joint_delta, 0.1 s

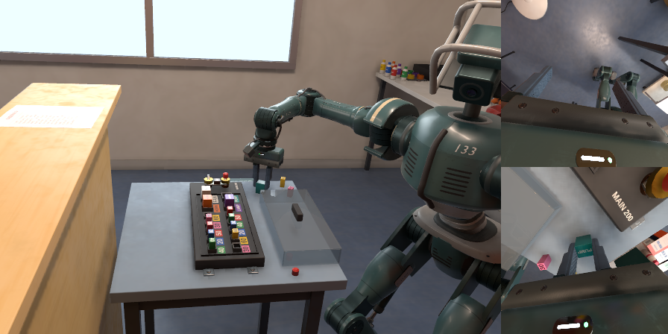R joints 75 86 -72 116 -90 93 -5, 361 -401 31, 0 0 -100, 58 -81 0, 27. L joints -11 126 26 92 126 -99 17, 392 408 261, 0 0 -100, 0 -100 0, 110. Torso joints 254. Base. Camera 1067 557 620, -52 -75 -41, -84 54 6

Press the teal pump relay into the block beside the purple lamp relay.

R512495513496511523536474 B500500500
